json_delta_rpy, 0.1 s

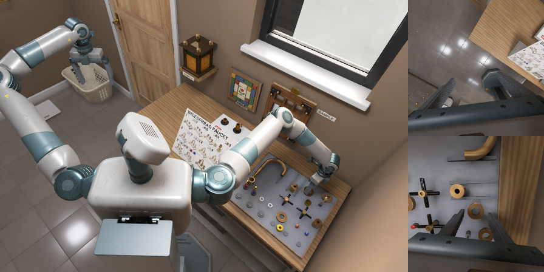R 315 -787 55, 0 0 -100, 62 -78 0, 70. L 605 320 515, 0 0 -100, 0 -100 0, 128. Base. Camera -328 -185 1279, 63 -1 -78, 2 -100 2

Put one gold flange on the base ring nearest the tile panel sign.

{"left": {"position": {"x": 0.4, "y": 0.2, "z": -0.2}}}
